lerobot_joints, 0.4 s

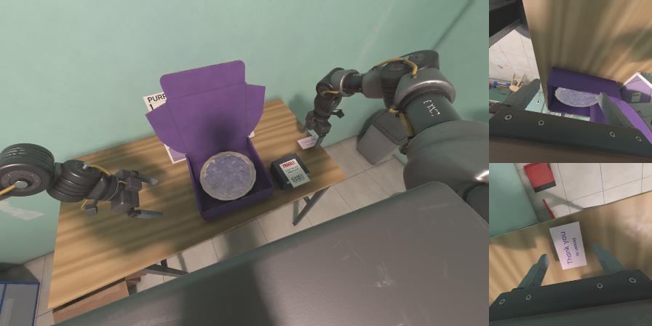R joints 84 43 -125 59 -54 15 20, 564 -509 61, 0 0 -100, -100 -4 0, 85. L joints 79 49 -97 121 -51 -4 69, 431 169 169, 2 -50 -87, 100 4 0, 110. Torso joints 882. Base. Camera 117 -23 716, 53 -18 -83, -33 -95 0
{"right_j1.pos": 84.1, "right_j2.pos": 43.1, "right_j3.pos": -124.6, "right_j4.pos": 59.1, "right_j5.pos": -53.9, "right_j6.pos": 14.7, "right_j7.pos": 20.1, "right_grip.pos": 77, "left_j1.pos": 79.1, "left_j2.pos": 48.5, "left_j3.pos": -97.4, "left_j4.pos": 120.6, "left_j5.pos": -51.3, "left_j6.pos": -4.3, "left_j7.pos": 69.0, "left_grip.pos": 100, "t1.pos": 882.5, "forward.pos": 0.0, "left.pos": 0.0, "turn_left.pos": 0.0}

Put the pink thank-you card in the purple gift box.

{"right_j1.pos": 80.0, "right_j2.pos": 41.1, "right_j3.pos": -124.4, "right_j4.pos": 54.8, "right_j5.pos": -51.2, "right_j6.pos": 15.4, "right_j7.pos": 19.3, "right_grip.pos": 77, "left_j1.pos": 79.1, "left_j2.pos": 48.5, "left_j3.pos": -97.4, "left_j4.pos": 120.6, "left_j5.pos": -51.3, "left_j6.pos": -4.3, "left_j7.pos": 69.0, "left_grip.pos": 100, "t1.pos": 882.6, "forward.pos": 0.0, "left.pos": 0.0, "turn_left.pos": 0.0}
